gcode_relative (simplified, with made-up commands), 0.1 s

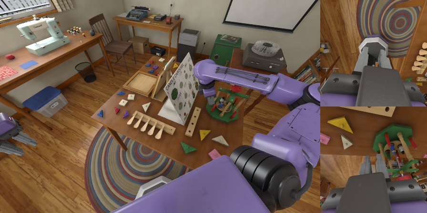R 379 -440 958, -19 -39 -90, 89 -46 1, 16. L 400 329 1051, 0 0 -100, 50 -87 0, 27. Base. Camera 107 -29 1427, 57 -24 -79, -39 -92 0

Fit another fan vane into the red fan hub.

T1 G91 G1 X-2.3 Y16.6 Z-7.8 A-0.1 B0.1 C4.0 S16.0
